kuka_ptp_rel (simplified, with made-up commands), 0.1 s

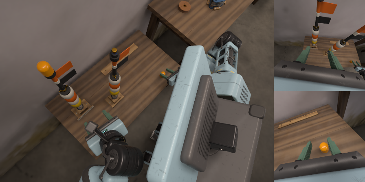R joints 68 86 -110 137 -35 -78 -51, 310 -434 685, 75 -34 -57, -42 -91 -2, 52. L joints 128 35 -52 123 77 -100 -124, 482 101 1127, 63 -31 -71, -44 -90 0, 60. Torso joints 328. Base. Camera 390 144 1698, 3 -33 -94, -89 -44 13

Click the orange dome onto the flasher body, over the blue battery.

R: PTP_REL {A1 0.54, A2 -0.51, A3 -1.07, A4 0.08, A5 0.17, A6 -1.34, A7 0.19}
